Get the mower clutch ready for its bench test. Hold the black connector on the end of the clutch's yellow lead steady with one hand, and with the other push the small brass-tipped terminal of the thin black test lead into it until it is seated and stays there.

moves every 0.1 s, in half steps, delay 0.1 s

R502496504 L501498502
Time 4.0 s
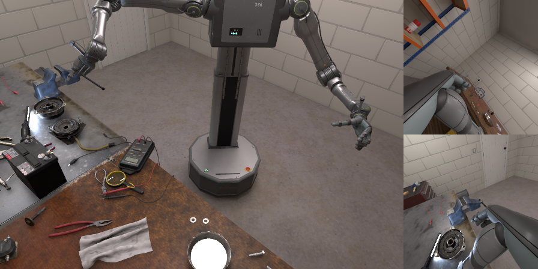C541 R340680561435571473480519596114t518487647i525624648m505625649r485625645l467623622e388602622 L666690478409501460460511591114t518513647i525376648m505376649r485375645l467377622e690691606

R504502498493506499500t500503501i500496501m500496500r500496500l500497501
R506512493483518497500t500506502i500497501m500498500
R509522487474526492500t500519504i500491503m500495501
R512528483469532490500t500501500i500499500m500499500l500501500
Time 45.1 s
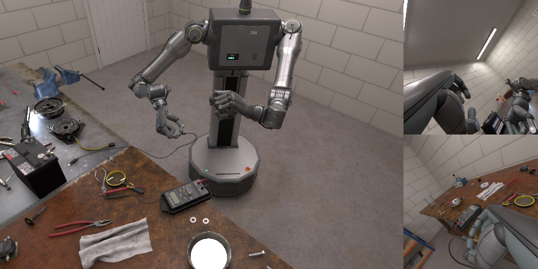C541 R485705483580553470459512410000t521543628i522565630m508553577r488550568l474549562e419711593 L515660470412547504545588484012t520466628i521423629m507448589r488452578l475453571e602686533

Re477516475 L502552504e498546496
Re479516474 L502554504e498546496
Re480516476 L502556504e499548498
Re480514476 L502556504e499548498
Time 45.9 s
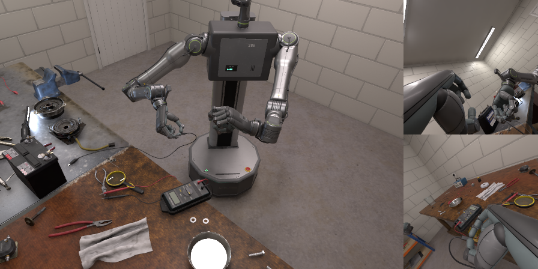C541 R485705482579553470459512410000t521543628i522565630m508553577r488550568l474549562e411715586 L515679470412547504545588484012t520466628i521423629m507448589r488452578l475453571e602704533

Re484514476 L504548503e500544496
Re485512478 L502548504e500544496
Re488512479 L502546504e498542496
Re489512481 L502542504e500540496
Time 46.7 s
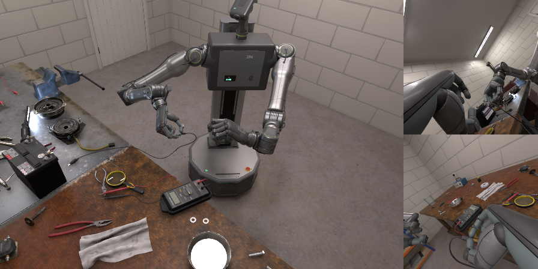C541 R485705482580553470459512410000t521543628i522565630m508553577r488550568l474549562e405717580 L515695470412547504545588484012t520466628i521423629m507448589r488452578l475453571e602720533

L504518503e500516496
L502514504e498510496
R501498502 Le498504496
L502504504
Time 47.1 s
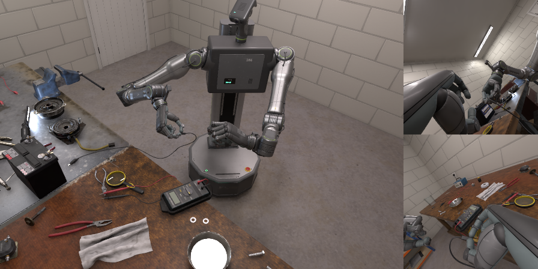C541 R485705483580553470459512410000t521543628i522565630m508553577r488550568l474549562e404717579 L516698470412547504545588484012t520466628i521423629m507448589r488452578l475453571e603724533

hold
hold
R527502487498498496500
R552504473497496495500
R572506461496494491500
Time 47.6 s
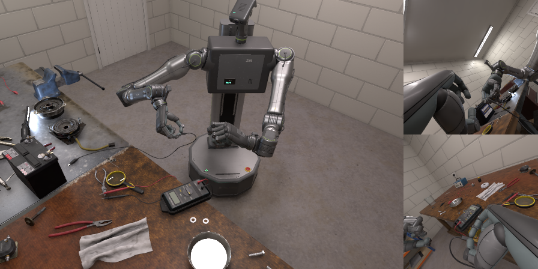C541 R486705482580553470459512410000t521543628i522565630m508553577r488550568l474549562e405719578 L515698470412547504545588484012t520466628i521423629m507448589r488452578l475453571e602725533

R579506456496492491500
R580504458496494491500
R575504462497494493500
R554502474497496495500
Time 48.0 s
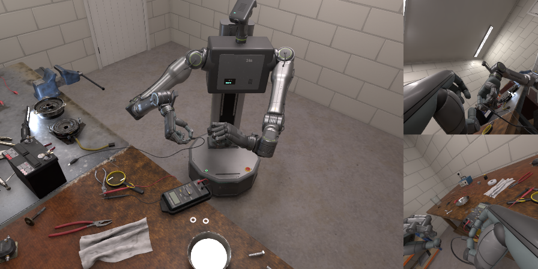C541 R498707475584548473463512408000t521543628i522565630m508553577r488550568l474549562e420733565 L516698470412547504545588484012t520466628i521423629m507448589r488452578l475453571e602725533

R531500486
hold
hold
hold
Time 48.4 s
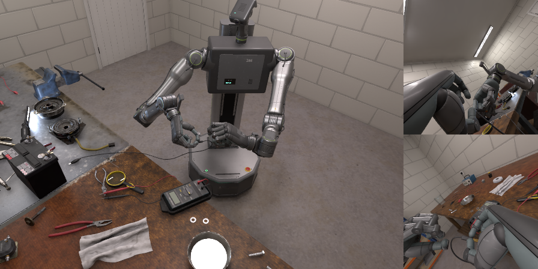C541 R505707471585545474465512407000t521543628i522565630m508553577r488550568l474549562e429739560 L516698470412547504545588484012t520466628i521423629m507448589r488452578l475453571e602725533

hold
hold
hold
hold
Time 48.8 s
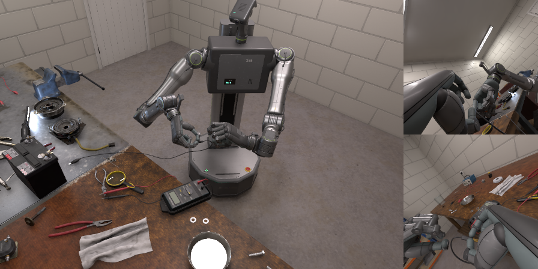C541 R505707471585545474465512407000t521543628i522565630m508553577r488550568l474549562e429739560 L516698470412547504545588484012t520466628i521423629m507448589r488452578l475453571e602725533

L486506504499500498500t500498500i500502500
L473514504t500497499i500502499m500500499
L462520504498500496500t500499500i500501500m500499500
L461520503t500498499i500502499m500500499
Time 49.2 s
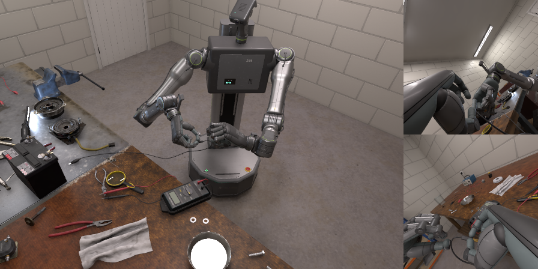C541 R505707471585545474465512407000t521543628i522565630m508553577r488550568l474549562e429739560 L514699470412547504546587484010t520464628i521424629m507449588r488452578l475453571e601725533

L466516503t501495498i501506498m500500497r500500497l500500497
L471514505t501492497i501508497m500500496r500500496
L476512505t500502501i500498501m500500502r500500501l500500501
L478510506500500500500t499506503m500500503l500500502
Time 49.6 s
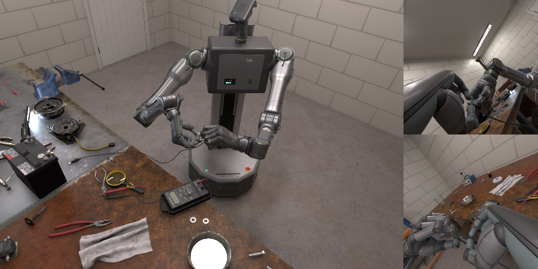C541 R505707471585545474465512407000t521542628i522564629m508553577r488550568l474549562e429739560 L507703470412548504547587484002t521459626i522429627m507449585r488452576l475453568e597723533

L485508505t499508504l500500502
hold
Lt500502501m500500501
Lt500499499
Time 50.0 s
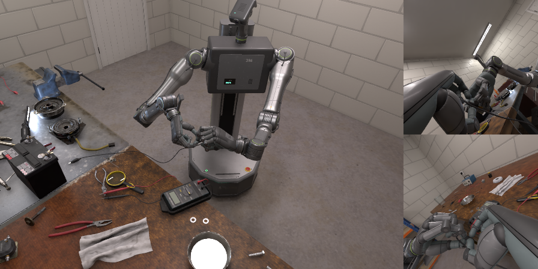C541 R505707471585545474465512407000t521542628i522564629m508553577r488550568l474549562e429739560 L504705470412548504547587484011t520465629i521424629m507449588r488452578l474453571e595723534

Lm500499501
Lt500498499
hold
hold
